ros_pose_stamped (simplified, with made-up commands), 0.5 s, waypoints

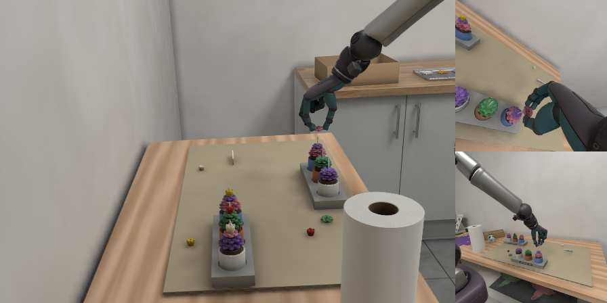R 483 -121 154, 0 -1 -100, 99 -16 0, 19, tips 15 29 124, 24 63 126, 6 64 125, -10 43 56, -22 42 51. Base. Camera 623 1150 575, 8 -93 -36, -100 -6 -5
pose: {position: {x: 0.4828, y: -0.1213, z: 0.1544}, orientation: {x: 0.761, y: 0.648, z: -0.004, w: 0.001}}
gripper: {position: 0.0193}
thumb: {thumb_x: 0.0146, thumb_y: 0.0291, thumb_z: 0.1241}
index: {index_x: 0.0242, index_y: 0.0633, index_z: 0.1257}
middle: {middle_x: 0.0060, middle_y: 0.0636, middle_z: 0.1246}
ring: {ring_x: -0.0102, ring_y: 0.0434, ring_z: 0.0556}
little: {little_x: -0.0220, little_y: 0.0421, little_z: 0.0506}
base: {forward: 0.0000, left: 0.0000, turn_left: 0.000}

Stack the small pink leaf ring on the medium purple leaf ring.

pose: {position: {x: 0.4774, y: 0.0052, z: 0.1561}, orientation: {x: 0.821, y: 0.571, z: 0.000, w: 0.002}}
gripper: {position: 0.0048}
thumb: {thumb_x: 0.0165, thumb_y: 0.0404, thumb_z: 0.1208}
index: {index_x: 0.0228, index_y: 0.0556, index_z: 0.1236}
middle: {middle_x: 0.0058, middle_y: 0.0593, middle_z: 0.1230}
ring: {ring_x: -0.0104, ring_y: 0.0428, ring_z: 0.0557}
little: {little_x: -0.0214, little_y: 0.0416, little_z: 0.0511}
base: {forward: -0.0002, left: 0.0000, turn_left: 0.000}
